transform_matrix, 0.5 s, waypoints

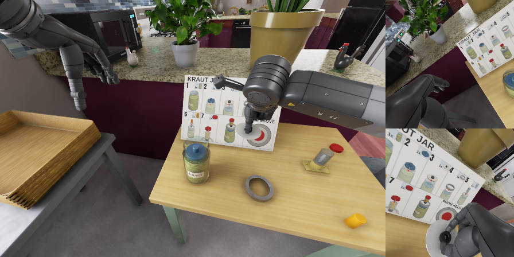R 599 -113 199, 1 0 -100, 92 -39 1, 12, tips 15 24 124, 16 58 125, 7 45 63, -11 43 56, -22 42 51. L 478 261 373, 0 0 -100, -100 0 0, 96, tips 15 12 123, 21 -106 124, 4 -106 125, -13 -107 122, -28 -104 102. Base. Camera 209 13 512, 75 12 -65, 13 -99 -3
right matrix: 0.387 0.922 0.006 0.599 0.922 -0.387 -0.002 -0.113 0.000 0.006 -1.000 0.199; gripper: 0.012; thumb: 0.015 0.024 0.124; index: 0.016 0.058 0.125; middle: 0.007 0.045 0.063; ring: -0.011 0.043 0.056; little: -0.022 0.042 0.051
left matrix: -0.001 -1.000 -0.002 0.478 -1.000 0.001 -0.001 0.261 0.001 0.002 -1.000 0.373; gripper: 0.096; thumb: 0.015 0.012 0.123; index: 0.021 -0.106 0.124; middle: 0.004 -0.106 0.125; ring: -0.013 -0.107 0.122; little: -0.028 -0.104 0.102
base: 0.000 0.000 0.000

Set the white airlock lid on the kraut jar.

right matrix: 0.386 0.923 0.003 0.555 0.923 -0.386 -0.001 0.000 0.000 0.003 -1.000 0.216; gripper: 0.000; thumb: 0.016 0.030 0.123; index: 0.017 0.053 0.123; middle: 0.007 0.045 0.065; ring: -0.011 0.042 0.057; little: -0.022 0.042 0.052
left matrix: -0.001 -1.000 -0.002 0.478 -1.000 0.001 -0.003 0.261 0.003 0.002 -1.000 0.373
